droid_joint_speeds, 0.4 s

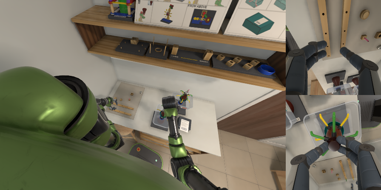R joints -37 8 108 -23 -83 -147, 483 27 295, 0 -1 -100, -100 0 0, 14, tips 0 -17 144, 12 15 146, -12 15 146. L joints 64 -5 93 53 -74 113, 352 495 142, 24 -19 -95, 97 7 23, 28, tips 0 23 146, 12 -22 147, -12 -22 147. Torso joints 786. Base. Camera 94 35 1019, 48 26 -83, 48 -88 0

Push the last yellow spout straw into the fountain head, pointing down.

[0.00, 0.00, 0.00, 0.00, 0.00, 0.00, 1.00, 0.000, 0.000, 0.000, 0.000, 0.000, 0.000, 0.000, 0.000, 0.000, 0.19, 0.32, -0.61, -0.19, 0.55, 0.55, 0.78, 0.000, 0.000, 0.000, 0.000, 0.000, 0.000, 0.000, 0.000, 0.000, 0.000, 0.000, 0.000, 0.000]
